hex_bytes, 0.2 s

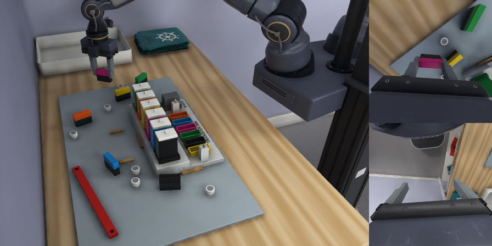R 327 262 1292, 0 100 0, -87 0 -50, 110. L -278 551 1042, 0 100 0, 94 0 -34, 51. Base. Camera 644, 0 59 81, 100 0 0

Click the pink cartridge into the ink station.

8017FC7FF800800800000773984633809800731A5B800800800
